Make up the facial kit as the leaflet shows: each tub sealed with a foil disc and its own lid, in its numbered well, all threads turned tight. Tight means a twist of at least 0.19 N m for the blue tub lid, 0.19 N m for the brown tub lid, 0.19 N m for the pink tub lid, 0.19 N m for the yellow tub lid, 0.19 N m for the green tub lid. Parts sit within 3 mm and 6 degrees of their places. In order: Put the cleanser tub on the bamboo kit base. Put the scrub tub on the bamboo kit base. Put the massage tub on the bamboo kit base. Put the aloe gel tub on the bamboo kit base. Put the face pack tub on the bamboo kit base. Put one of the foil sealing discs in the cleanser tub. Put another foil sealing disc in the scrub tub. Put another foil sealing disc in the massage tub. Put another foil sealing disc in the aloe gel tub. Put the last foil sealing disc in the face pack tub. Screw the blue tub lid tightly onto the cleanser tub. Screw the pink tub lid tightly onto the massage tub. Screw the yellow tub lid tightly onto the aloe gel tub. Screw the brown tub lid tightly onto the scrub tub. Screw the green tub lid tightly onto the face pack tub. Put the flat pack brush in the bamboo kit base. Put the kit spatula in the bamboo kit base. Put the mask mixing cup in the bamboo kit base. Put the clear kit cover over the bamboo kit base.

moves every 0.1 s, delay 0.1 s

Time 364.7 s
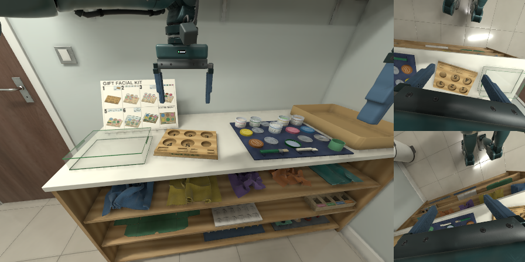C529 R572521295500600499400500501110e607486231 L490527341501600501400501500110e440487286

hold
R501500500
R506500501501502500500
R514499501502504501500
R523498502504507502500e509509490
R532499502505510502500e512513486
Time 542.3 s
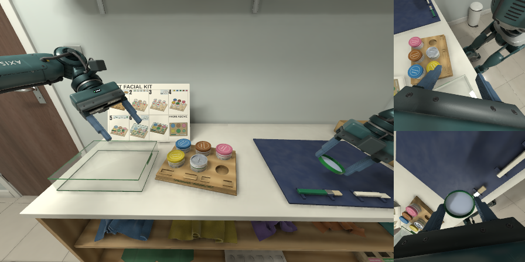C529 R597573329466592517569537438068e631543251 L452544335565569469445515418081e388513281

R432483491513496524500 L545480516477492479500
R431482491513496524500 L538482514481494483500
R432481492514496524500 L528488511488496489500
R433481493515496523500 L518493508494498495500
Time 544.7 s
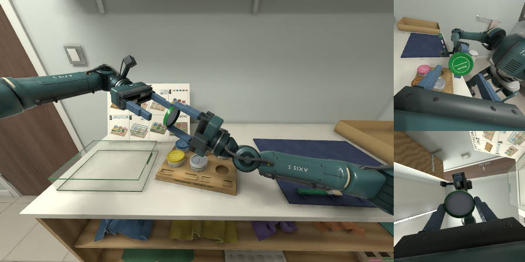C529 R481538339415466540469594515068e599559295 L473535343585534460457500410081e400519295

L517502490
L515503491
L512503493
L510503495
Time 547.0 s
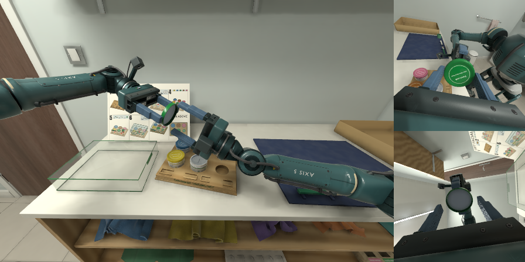C529 R485540337415466540470594515081e602561293 L479535339585534460457500410068e399519294

R548519491509505477461 L506517509501498513500e514489505
R542518493510503474500 L514522507502496520500e519481504
R535516496510502473500e524503465 L516524506503495525500e522477502
R536518498510502471500e519508467 L518528505503493528500e527476502
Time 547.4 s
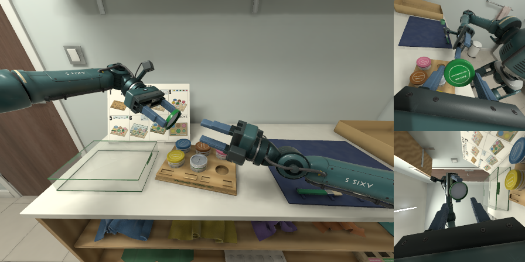C529 R504548333410490542502596528048e618555278 L482543343577552464462493408068e404515296

R544520495513499465500e519499466 L523535507505490535500e539470502
R554523493515495459500 L527541509508487541500e551472504
R559525491516490456500 L529542510511484545500e559479505
R560525492515487455500 L527541510513483542500e562489506
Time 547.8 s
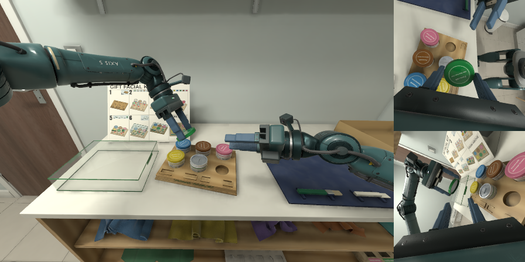C529 R523556331413529541547576546040e626554263 L491558346544587479483485403068e420505297

R561525492513483456500 L522538509513485535500e558498506
R563524492511480457500 L517533507511488527500e549504504
R563524492508476458500 L509526504507493515500
R564523492506473459500 L504519501
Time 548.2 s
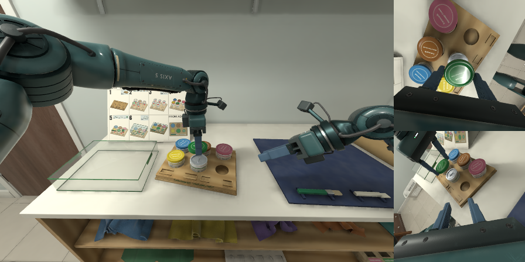C529 R549566327436571530564528572040e630548255 L500572349502600499507499400068e443503300

R563522491502471461500 L501509500
R564521491499469462500 L500503500
R563520491496469464500e498495509 L500500500500500500500
R560520492494470468500e498495506
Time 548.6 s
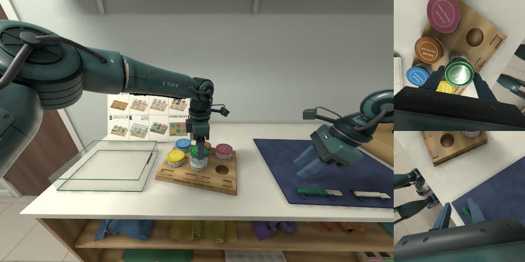C529 R576575323473595512534498594040e630546257 L500576350500600500508500400068e446504300

R549522494493478477500
R536524496494486486500
R520522498497493493500
R508517500
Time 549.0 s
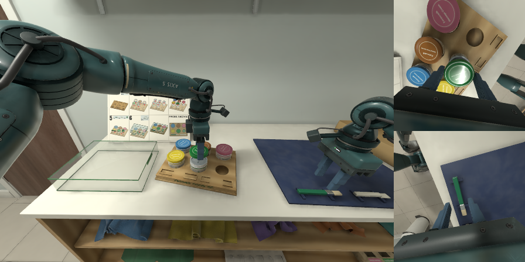C529 R594584320499600500505500600040e630546257 L500576350500600500508500400068e446504300

R501510500
hold
hold
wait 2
L501508499503500500500e496502501
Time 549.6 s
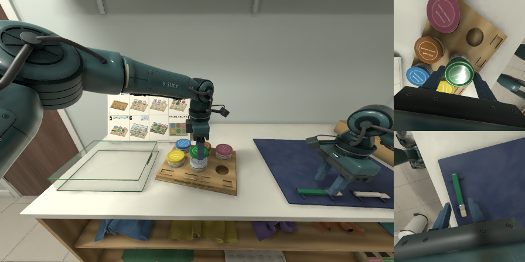C529 R595588320500600500504500600040e630547256 L500576349500600500508500400068e446504300

L502516499507500500500e492504502
L502518499508500500500
L502513499507500500500
L501508499
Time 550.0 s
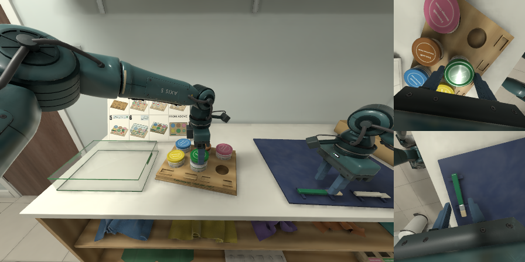C529 R595587320500600500504500600040e630547256 L501581349500600507508507401068e444505301

L500505500
L497504502
L495502503500500499500
L496502502501500496500
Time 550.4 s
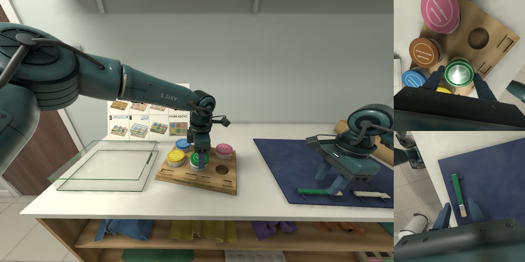C529 R595587320500600500504500600040e630547256 L501584349500599511508511401068e444505301

L499502501502500494500
L501503502501501494500
L501503502498501496500
L501504502494500498500
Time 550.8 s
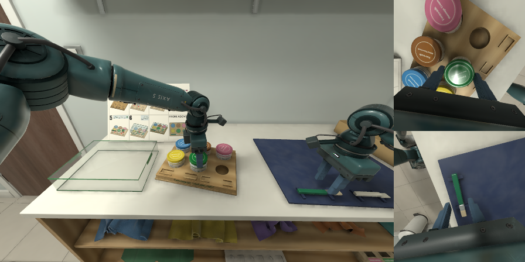C529 R595587320500600500504500600040e630547256 L500584350506599512508512401068e440505301

L501504501492500500500
hold
L500502499
hold
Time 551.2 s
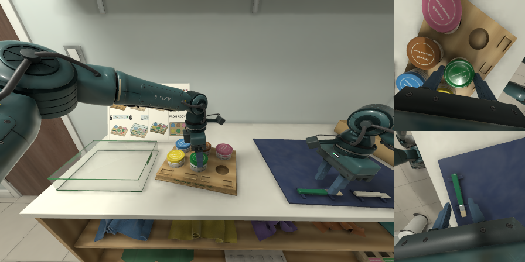C529 R595587320500600500504500600040e630547256 L500585350508600503508503400068e440509303

hold
L500502500499503501500
L500505500501520501500
L500507499503538502500
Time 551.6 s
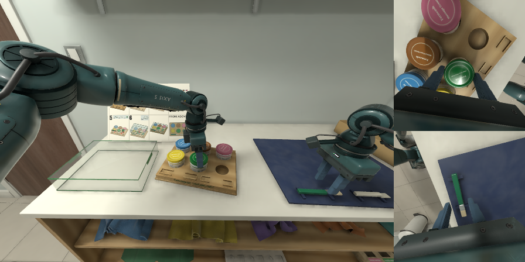C529 R595587320500600500504500600040e630547256 L500585350508600503507503400068e440509303

L500509500504547502500
L501510500504549502500
L501510500503550501500
R500501501 L501510500503550501500
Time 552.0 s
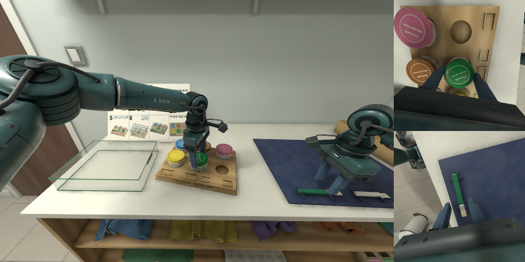C529 R595587320500600500504500600040e630547256 L500585350507600503450506414068e438513305

L501510500504550501500
L501510500504549500500
L501510500503549500500
L501510500503550501500
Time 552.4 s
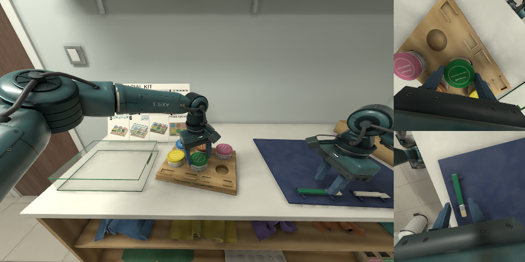C529 R595587320500600500504500600040e630547256 L500586350507600503406508466068e435518307

L501511500503550501500
L501511500503550501500
L501511500503548502510
L501511500502534502500
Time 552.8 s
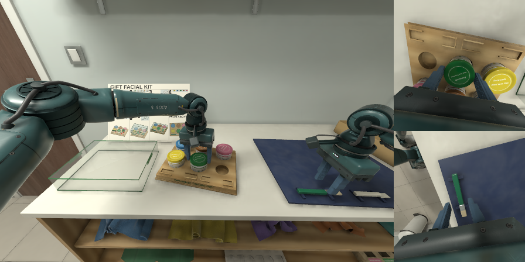C529 R595587320500600500504500600040e630547256 L500586350508600503407506535068e433522308

L501509500501516501500
hold
L500495500500499500500
L500493501499484500500
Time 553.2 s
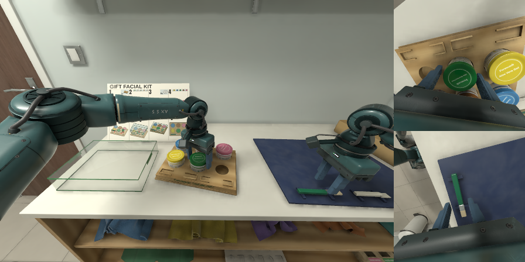C529 R595587320500600500504500600040e630547256 L500589350507600503421504562078e433524309

L500492500498465499500
L500494499497453499500
L500496499496451498500
L500498500497451498500
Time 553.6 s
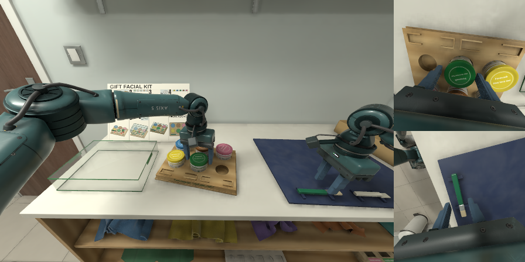C529 R595587320500600500504500600040e630547256 L500586350507600503403506525078e434522308

L500499500497451499500
L500500500496451499500
L501500500496451499500
L500500500497451499500
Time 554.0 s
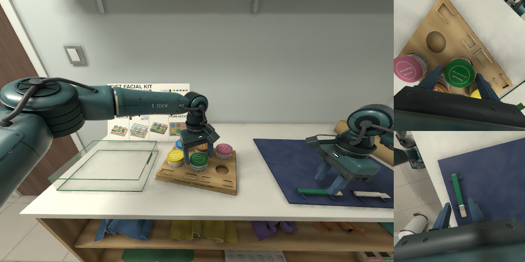C529 R595587320500600500504500600040e630547256 L500586350507600503411508456078e434520307

L501500500497451499500
L500500501497451498500
L500500501497451498500
L500500500497451499500
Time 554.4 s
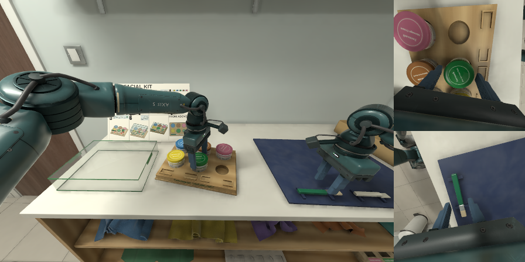C529 R595587320500600500504500600040e630547256 L501586350507600503461506408078e436517306

L500500500496451499500
L500500500496451499500
L500500501497450499500
L500500501497451499500
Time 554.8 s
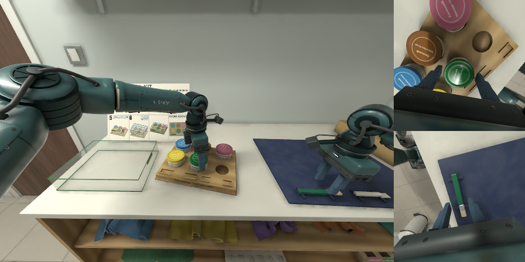C529 R595587320500600500504500600040e630547256 L500586350507600503530500405078e437515306

L500500501497451498500
L499500500497451499500
L500500500497451499500
L500500500497451499500
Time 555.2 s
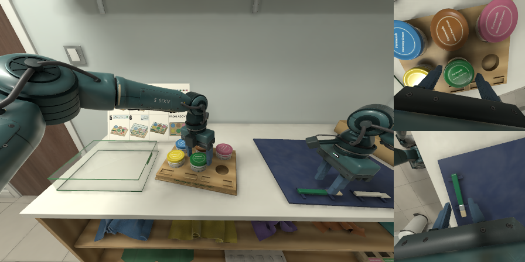C529 R595587320500600500504500600040e630547256 L500586350507600503585495448078e439512304

L499500500496451499500
L499500500496451499500
L500500500497451499500
L500500500497451499500
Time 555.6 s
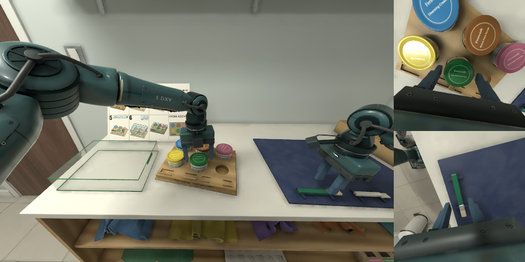C529 R595587320500600500504500600040e630547256 L500586350507600503598493516078e441509303

L499500500498461499479
L500500500499481499500
hold
hold
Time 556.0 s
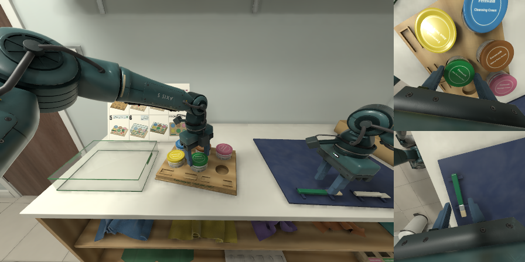C529 R595587320500600500504500600040e630547256 L500586350507600504577492563069e443506301

L500503500500500500500
L501506500
L501508500
L501510500
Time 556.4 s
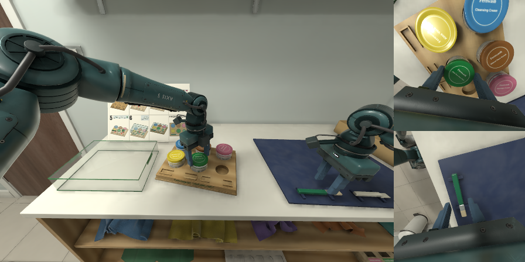C529 R595587320500600500504500600040e630547256 L500586351507600504577492564068e444506302

L501511500
hold
L501512500500511500500
L501512500501530501500
L501512500502544501500
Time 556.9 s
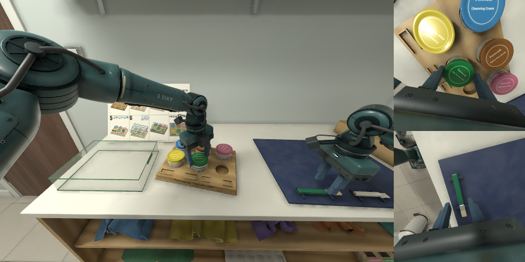C529 R595587321500600500504500600040e630547256 L500586351508600504583492555069e443506302

L502512500503549502500
L502511500503550502500
L502511500503551502500
L501511500503551501500
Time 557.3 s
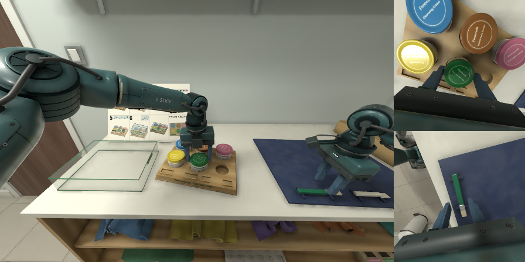C529 R595587320500600500504500600040e630547256 L500586351507600504599493490069e440510304

L501511500503551502500
L501511500503550502500
L501511500503550502500
L501511499503551501500
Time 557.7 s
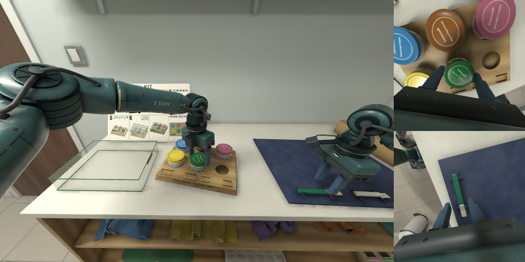C529 R595587320500600500504500600040e630547256 L500587351507600504569498428069e437515306

L501511499503551501500
L501511499503550502500
L501511499503550502500
L501511499503551502500
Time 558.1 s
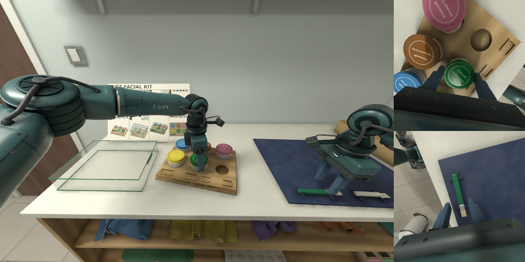C529 R595587320500600500504500600040e630547256 L501587350507600504505503400069e435519307

L500511500503551501500
L500511500503550501500
L500511500503550502500
L500511500503551502500
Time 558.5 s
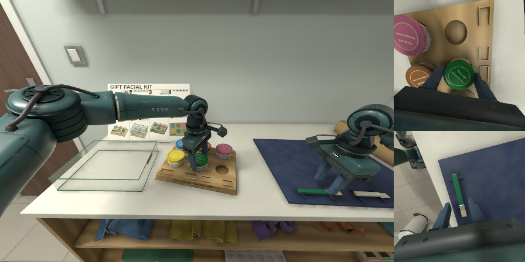C529 R595587320500600500504500600040e630547256 L501588350508600504439508421068e434523309

L500511500503551502500
L500511501503550501500
L500512501503550501500
L501512501503550501500
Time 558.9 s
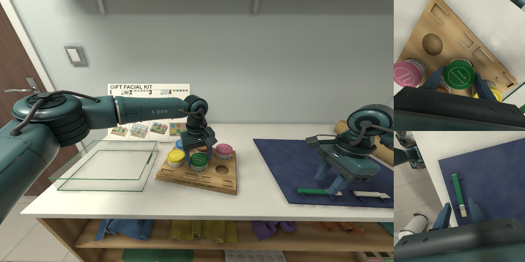C529 R595587321500600500504500600040e630547256 L500588350507600503402508480068e433526309

L501512501503551502500
L501511501503551502500
L501511501503545502500
L502511501502528501500
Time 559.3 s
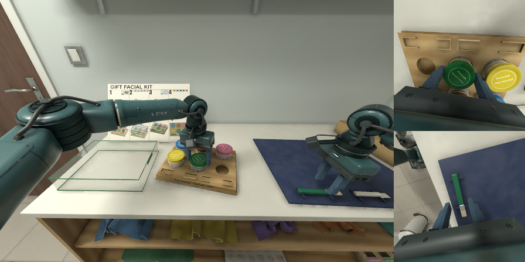C529 R595587320500600500504500600040e630547256 L500588350507600503412505547068e432529310

hold
hold
R500509502
R500516502
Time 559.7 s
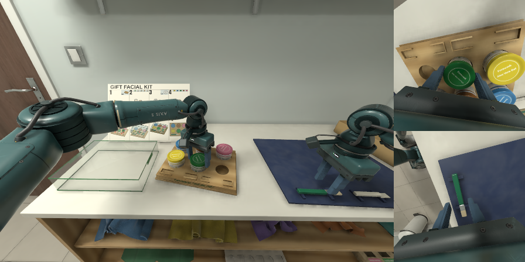C529 R595587321500600500504500600040e630547256 L500588350507600503420504560068e432530310

R500518502500501500500
R500516501
R500513501 L502510501500502500500
R500511501
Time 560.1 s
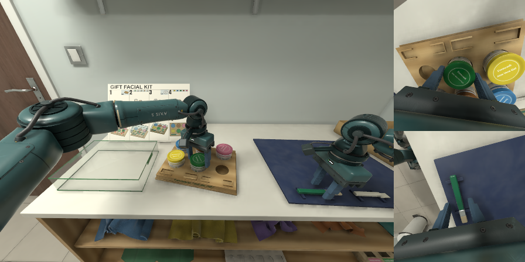C529 R595594321500600500505500600040e630548256 L500588350507600503420504560068e432530310

R500507501
hold
hold
R501501501500500500468
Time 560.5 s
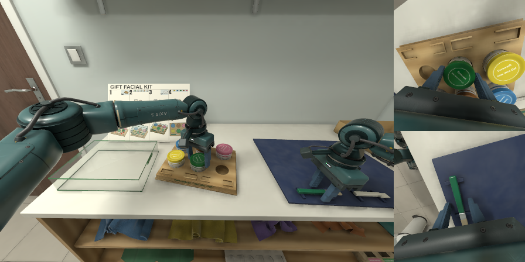C529 R595596321500600500505500600040e630549256 L500588350507600503420504560068e432530310

hold
hold
hold
hold
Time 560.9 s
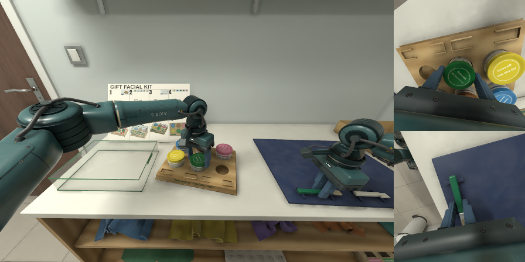C529 R595596321500600501505499600014e630549255 L500588350507600503421504561068e432530310

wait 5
R501501502
hold
hold
hold
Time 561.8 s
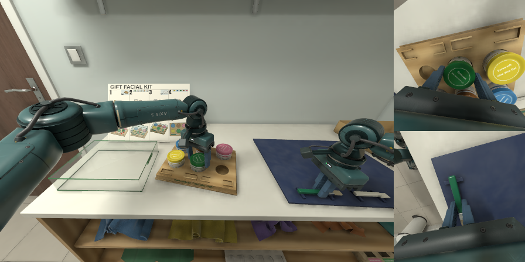C529 R595596321500600501505499600013e630549256 L500588350507600503421504561068e432530310

L502506501
L502502501500501500510
R500501501 L502501500500501500508
hold
L500500500
R500499500 L500498501
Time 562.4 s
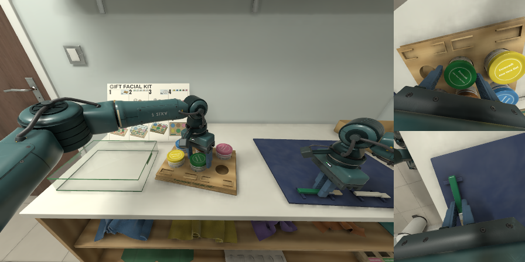C529 R595596321500600500505500600013e630548255 L500588350507600503421504561076e432530310

R499489500 L500489501
R497475501 L499479499
R485466502 L491476493500498500500
R471466504499501500500 L482479486500495501500
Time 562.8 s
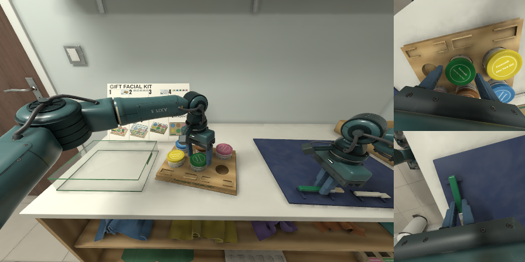C529 R594591321500600501505499600013e630548256 L500584350507600503421504562076e432528309

R453476507499502500500e486496536 L469485475499488501500e464485489
R441488510500503500500 L459490465498480501500e453483483
R434496510500504500500e474497546 L451493460498475501500e447487478
R433499510500504500500e470493546 L450494458497474501500e447491474
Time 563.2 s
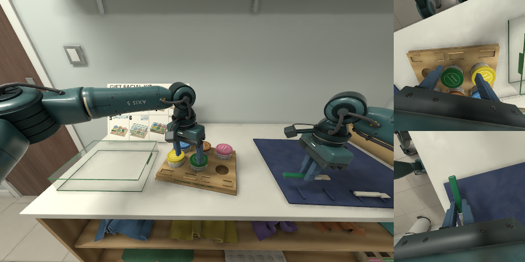C529 R577581324500600500508500600013e624546270 L489577340506600503412504548076e418522305

R433499511500503501500e466489545 L449494458497474502500
R433499511500503501500e461485542 L449494458497474502500
R433499511500503501500e457487540 L449494457498473502500
R433499511501503500500 L449495457498473502500
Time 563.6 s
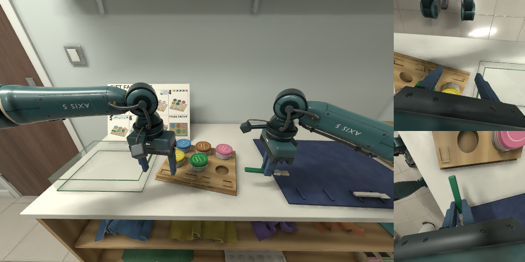C529 R549581328500600499513501599013e609543289 L468575323504600502401503512076e397519292

R433499510501503500500 L451494459498474502500
R433498510501504501500 L454494461498476502500
R433498511500504501500 L460495467498481502500
R434499511500503501500 L468496473498486501500
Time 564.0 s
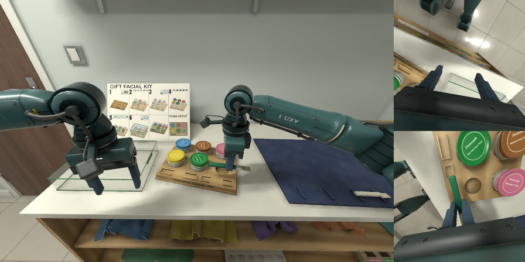C529 R521580333500600500518500598013e588539304 L448572306501600501403501476076e379521274

R436500511500503500500 L477498481499492501500
R439501510501503501500 L484499487
R448504509501502501500 L491499493
R460508507
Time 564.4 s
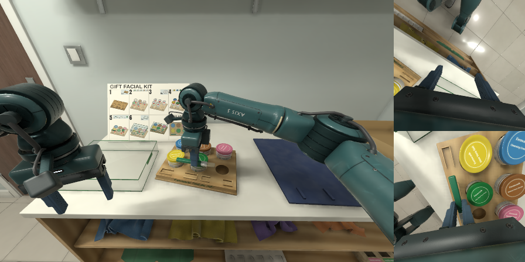C529 R494580337500600499523501597013e562537310 L438571297500600500407500463076e371526263

R477512505
R491514503
R499510501
L500500500500499500500
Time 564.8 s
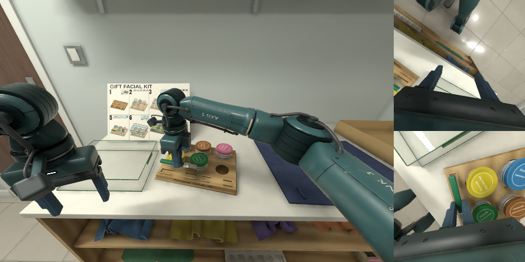C529 R482584339500600500523500597013e551538310 L437571296500600500407500463076e371526262

hold
R500500500
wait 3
R499499499
hold
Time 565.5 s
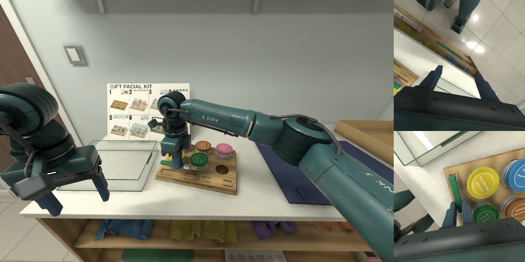C529 R482585339500600500523500597013e551539310 L437571296500600500407500462076e371526262

hold
hold
R499507500496500503500
R499514500492500507500
R499517500491501508500
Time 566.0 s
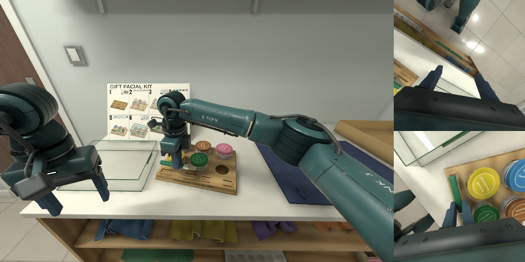C529 R482586339498600498523502597013e551540310 L437571296500600500407500462076e371527262

R499514499493501507500
R499510499 L500500500
R500507500
R501505502
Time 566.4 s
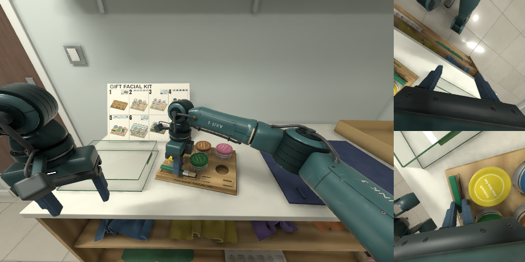C529 R482592338489599489523514596013e553546311 L437571296500600500407500462076e371527262

R502503503502499500500
R503503502505500499500
R503503501508500497500
R502504501508500493500
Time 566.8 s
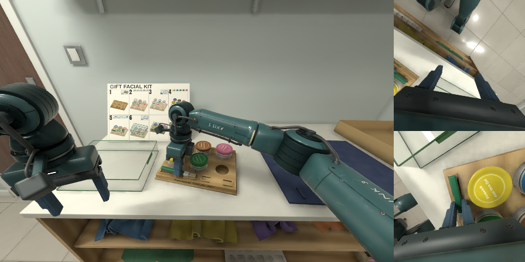C529 R482593339490599491523511597013e554546311 L437571296500600500407500462076e371527262

R501506501506500491500
R501505501503500493500
hold
R501502501
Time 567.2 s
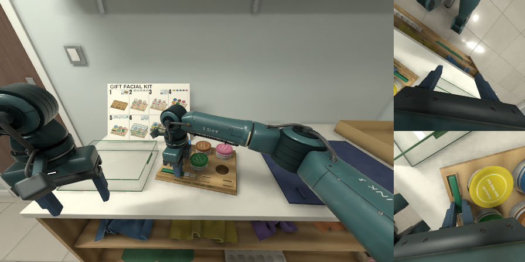C529 R482594339500600500524501597013e552544311 L437571296500600500407500462076e371526262

hold
R500500500
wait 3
R500500500500500500510
R500500500500500500508
hold
